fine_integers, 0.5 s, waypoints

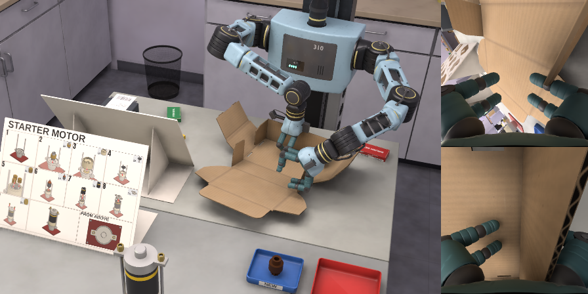R 399 57 0, -2 0 -100, -99 13 2, 39, tips 19 -28 112, 19 28 112, -19 28 113, -19 -28 112. L 646 108 70, 20 -71 -68, 10 70 -70, 40, tips 19 28 112, 19 -28 112, -19 -28 112, -19 28 113. Base. Camera 2008 496 1124, -76 -33 -56, -42 91 3
39935,5688,-30,20568,-23536,-279,3943,1857,-2793,11237,1857,2770,11196,-1857,2846,11268,-1857,-2764,11233,64649,10843,7039,265,26861,-11276,4013,1857,2814,11236,1857,-2819,11241,-1857,-2819,11241,-1857,2842,11261,0,0,0

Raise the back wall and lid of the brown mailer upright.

39925,5557,-898,20416,-23368,-592,4489,1857,-3212,11634,1857,2862,11288,-1857,2809,11169,-1857,-3386,11632,58306,11500,10200,1001,28183,-11663,4078,1857,2823,11251,1857,-2869,11257,-1857,-2870,11257,-1857,2848,11251,-14,-1,2
